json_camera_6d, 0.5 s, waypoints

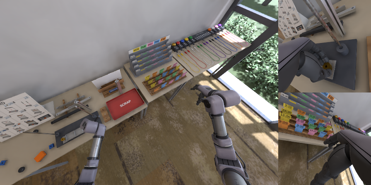R 400 25 659, 0 45 89, 0 -89 45, 96, tips 15 -12 123, 26 105 124, 5 106 125, -16 106 122, -40 102 103. L -409 270 802, 0 46 89, 93 32 -17, 18, tips 15 -31 124, 22 -64 125, 5 -64 125, -11 -41 59, -27 -37 55. Base. Head 0 63. Camera 885, 0 -45 -89
{"right": {"position": [0.400, 0.025, 0.659], "rotation": [-1.000, 0.000, -0.001, -0.001, -0.891, 0.454], "gripper": 0.096, "thumb": [0.015, -0.012, 0.123], "index": [0.026, 0.105, 0.124], "middle": [0.005, 0.106, 0.125], "ring": [-0.016, 0.106, 0.122], "little": [-0.040, 0.102, 0.103]}, "left": {"position": [-0.409, 0.270, 0.802], "rotation": [0.359, -0.828, 0.431, 0.933, 0.316, -0.169], "gripper": 0.018, "thumb": [0.015, -0.031, 0.124], "index": [0.022, -0.064, 0.125], "middle": [0.005, -0.064, 0.125], "ring": [-0.011, -0.041, 0.059], "little": [-0.027, -0.037, 0.055]}, "base": [0.000, 0.000, 0.000], "head": [0.000, 1.100]}

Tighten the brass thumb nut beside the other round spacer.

{"right": {"position": [0.399, 0.025, 0.660], "rotation": [-1.000, 0.000, 0.000, 0.000, -0.891, 0.454], "gripper": 0.096, "thumb": [0.015, -0.012, 0.123], "index": [0.026, 0.105, 0.124], "middle": [0.005, 0.106, 0.125], "ring": [-0.016, 0.106, 0.122], "little": [-0.040, 0.102, 0.103]}, "left": {"position": [-0.410, 0.270, 0.801], "rotation": [0.994, -0.100, 0.048, 0.111, 0.885, -0.452], "gripper": 0.003, "thumb": [0.015, -0.043, 0.121], "index": [0.022, -0.059, 0.123], "middle": [0.005, -0.060, 0.123], "ring": [-0.012, -0.043, 0.056], "little": [-0.027, -0.039, 0.052]}, "base": [0.000, 0.000, 0.000], "head": [-0.001, 1.100]}
